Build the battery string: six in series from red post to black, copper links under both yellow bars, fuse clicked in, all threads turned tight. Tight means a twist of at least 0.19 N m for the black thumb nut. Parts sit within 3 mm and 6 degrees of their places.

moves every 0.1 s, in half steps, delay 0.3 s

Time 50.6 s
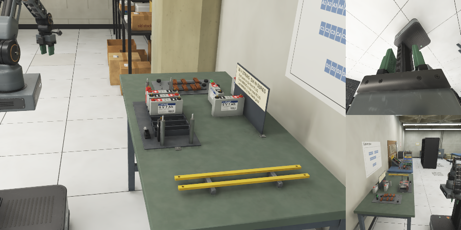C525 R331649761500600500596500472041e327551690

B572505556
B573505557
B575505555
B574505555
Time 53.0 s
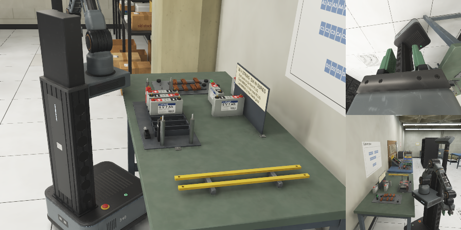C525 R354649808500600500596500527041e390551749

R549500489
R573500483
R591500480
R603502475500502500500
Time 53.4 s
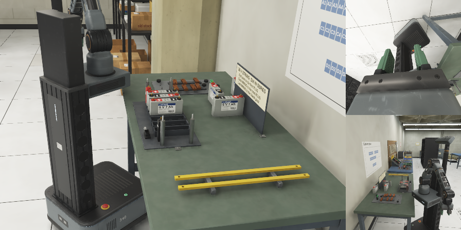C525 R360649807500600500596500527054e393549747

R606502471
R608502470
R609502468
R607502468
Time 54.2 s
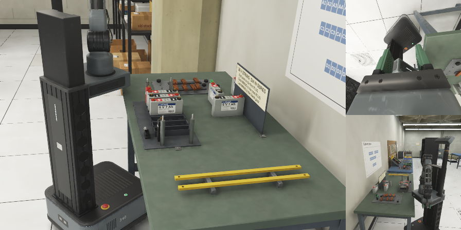C525 R404650796499600500596501526054e410541735

R606502457
R606502457
R604502456
R602500454
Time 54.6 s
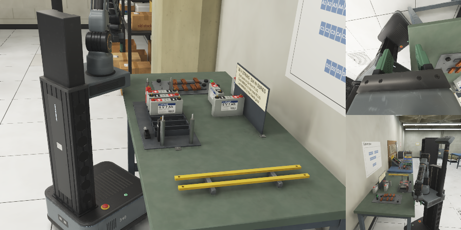C525 R426650788500600500597500525054e416540730

R601500451500502500500
R601502451
R601502449
R600502447499500498500
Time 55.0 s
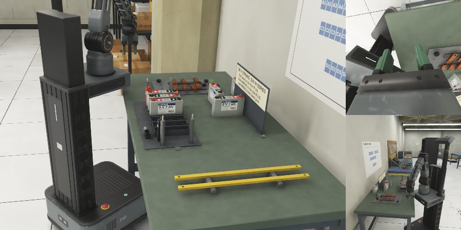C525 R448650779499600500597501525054e421539727

R599500445
R597502442
R595502442
R596502440499502498500
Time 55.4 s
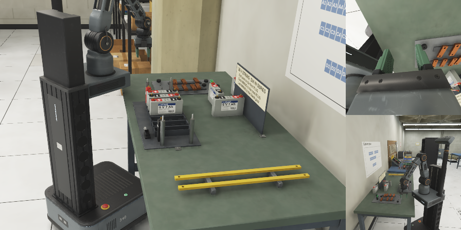C525 R469651768500600500597500525054e427540726

R596500438
R593500437
R593502435
R592502432
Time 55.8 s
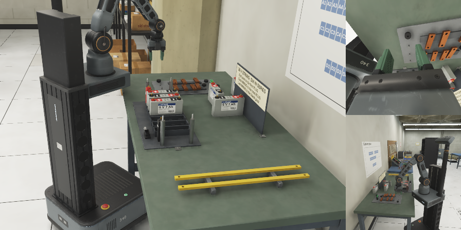C525 R491651754500600500597500524054e436542724

R592502430500502500500
R590502430
R586502429
R585502426
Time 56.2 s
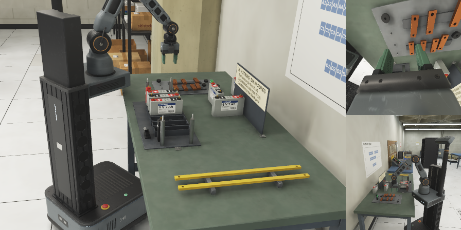C525 R511651740500600501597500523054e447546722

R584502424
R582502423
R582500421498502499500
R578500420
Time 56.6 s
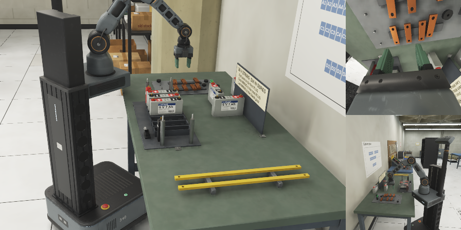C525 R526652727500600500597500523054e458552717

R577502418
R575502417
R573502417
R569502417
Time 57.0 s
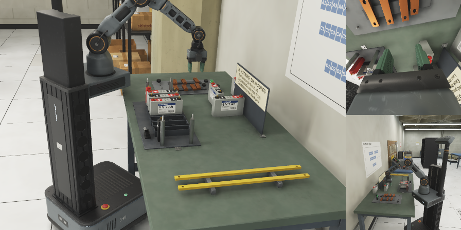C525 R545652708500600500598500522054e469561710

R564502420
R552502434499502498500
R539502451
R522500473
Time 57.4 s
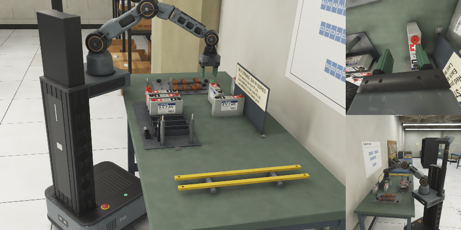C525 R558652693500600500598500522054e478574702

R510500488500500500500
R504500495
hold
hold
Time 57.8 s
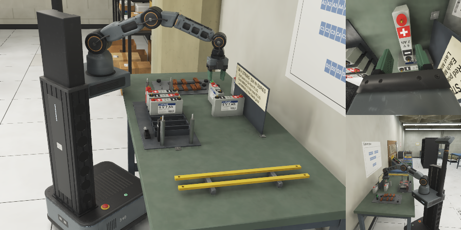C525 R564653685500600500598500521054e482582698

hold
R504504501
R506512500
R507530498
R507544496
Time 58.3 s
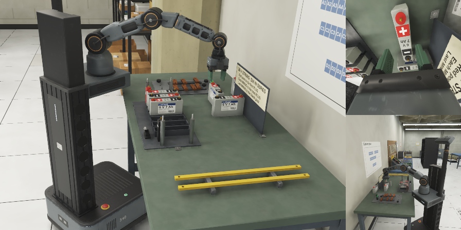C525 R564653685500600500598500521054e482582698

R505552497
R502554499
R500548500
R500536500500502500490
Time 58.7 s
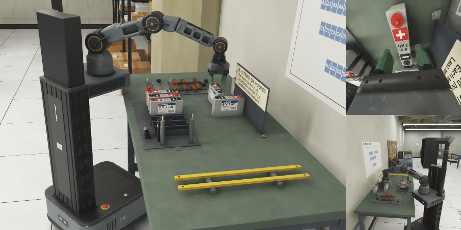C525 R565661685500600500598500521054e485588698

R500522500
hold
R500502500
R500500500500498500460
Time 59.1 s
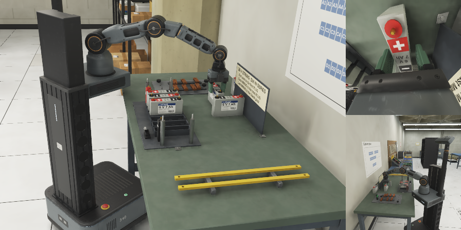C525 R565669685500600500598500520049e486592697

R499502502500498500460
R500500500500500500464
hold
hold
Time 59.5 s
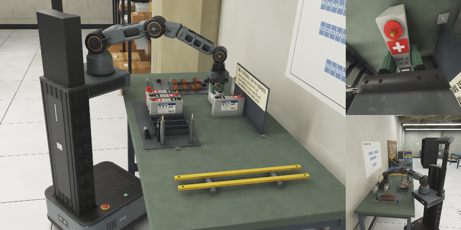C525 R565669684500600500598500521034e486592697

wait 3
R499496502
R500490500
R500472500
R498448499500502500500
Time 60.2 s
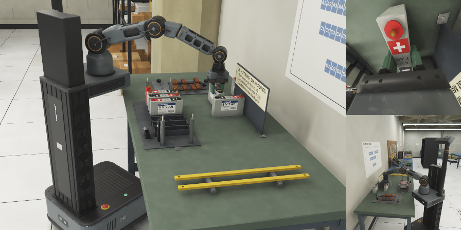C525 R565669685500600500598500521034e486592697

R495416495501504498500
R490394491501506498500
R487388488501510498500
R480394482500514500500
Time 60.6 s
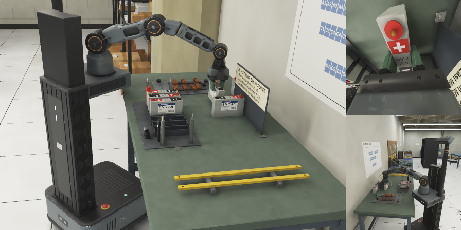C525 R565661684500600500598500520034e484587698

R467414470500522500500
R456432458498530499500
R440452446500540500500
R432470437500548500500
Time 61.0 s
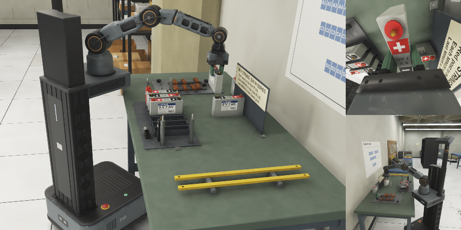C525 R561641680500600500600500509034e479576696

R426482431500552500500
R424486431500552500500
R422486430500554500500
R422488428500554500500
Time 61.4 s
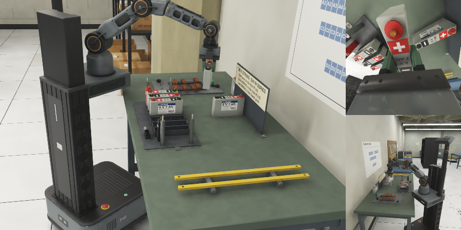C525 R546636665500600500596500471034e469565692

R424490429500552500500
R424492429500552500500
R422492428500554500500
R424492431500554500500
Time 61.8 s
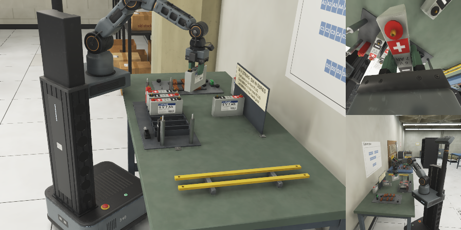C525 R532635651500600500580500440034e459558687

R426494431500552500500
R429498434500550500500
R438514441500544500500
R449532452500536500500
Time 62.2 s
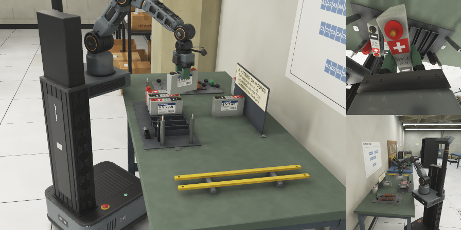C525 R514635634500600500546500411034e451554682

R465552467502524501500
R476566481502516501500
R488562490500508500500
R495548496
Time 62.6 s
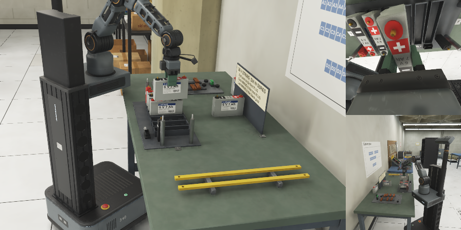C525 R505643625500600500525500403034e449555676

R498524499500500500500
R500508500
hold
R499494502
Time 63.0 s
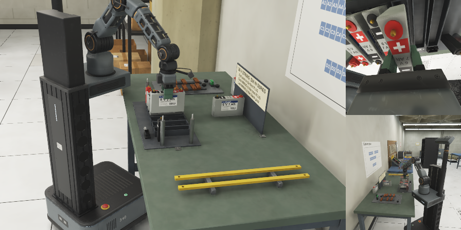C525 R504655623500600501521501402034e451559673

hold
hold
hold
R502492499
R505496497498500499500
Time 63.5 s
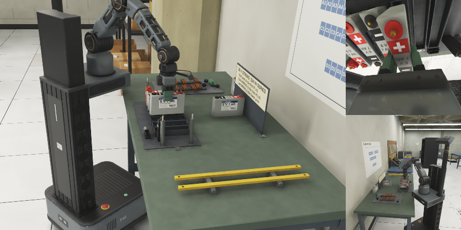C525 R504655624500600501521501402034e452560672

R505504497
R504512499
R502518499
R502522501
R500526500
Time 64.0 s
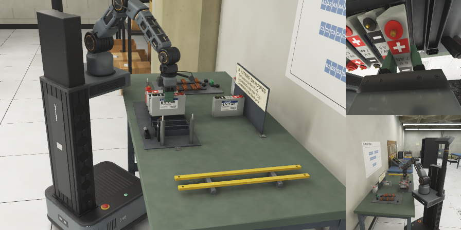C525 R505658623500600500521500402034e453561672

R499528502
R499526502
R499514502
R498504501
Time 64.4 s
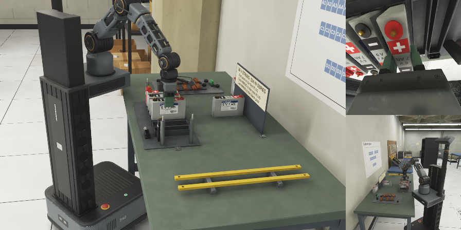C525 R505666623500600500521500402034e455564670

hold
R500494500
R500494500
hold
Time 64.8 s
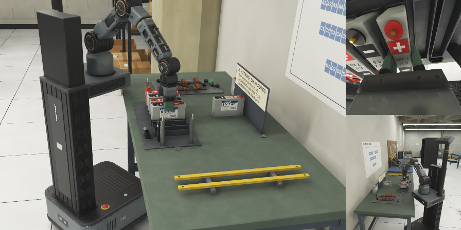C525 R505668623500600500521500402034e456566669

hold
R500500500500500500510
R500500500500500500507
hold
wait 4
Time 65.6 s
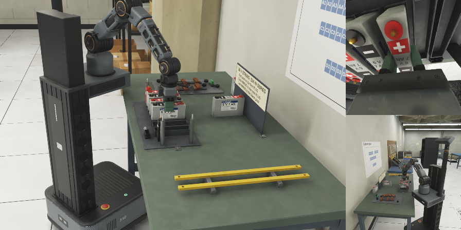C525 R505668623500600500521500402041e456566669

R499498502
R499490502
R500478500
R500466500
R500456500
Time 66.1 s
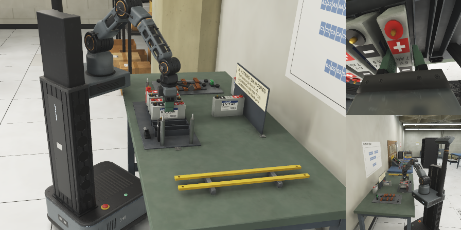C525 R505667623500600500521500402041e456565669

R499456502
R500462500
R500474500
R500484500
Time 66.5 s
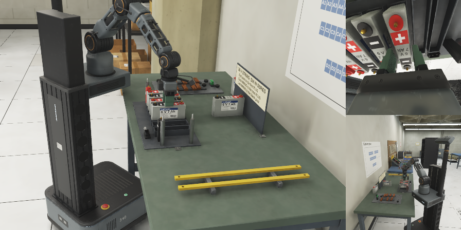C525 R505658623500600500521500402041e453562671

hold
R500498500
hold
hold
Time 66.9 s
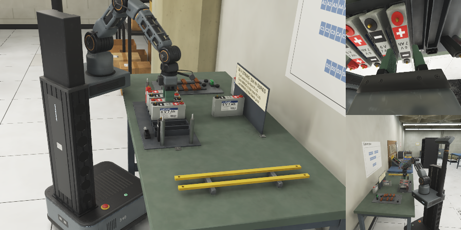C525 R505655623500600500521500402041e452560672

B499500496
B496500485
B491500469
R497500497 B487501453
B484501441
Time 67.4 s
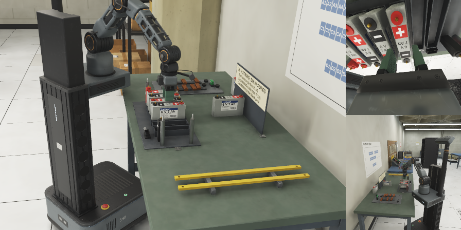C525 R504655621500600500520500402041e452560671

R499500498500502500500 B481501433
B480501429
R498500499 B479501428
B480501430
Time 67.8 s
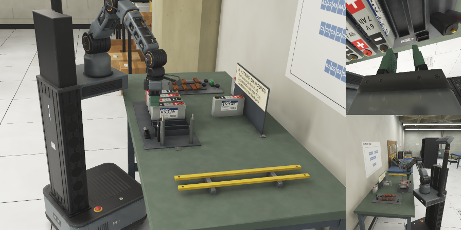C525 R485655601500600500503500400041e441560659

B482501437
B485501448
B489501462
B493500477
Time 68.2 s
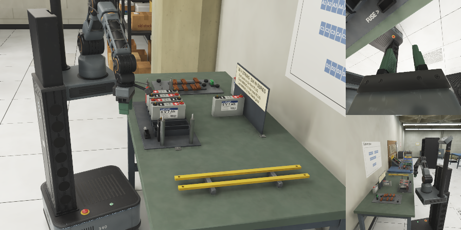C525 R456655580500600500482500402041e426560646

R504500501 B499500490
B509500496
B522500493
B535500485
